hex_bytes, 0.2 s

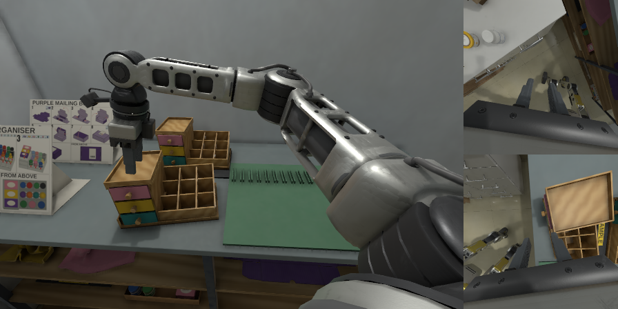R -233 252 376, -21 98 0, -11 -2 99, 41. L -495 199 -57, 0 100 0, 74 0 68, 30. Base. Head -43 31. Camera 1357, 0 52 85, 100 0 0

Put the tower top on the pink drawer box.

74E72171F810807805993800800800800800800BA2800800800800800
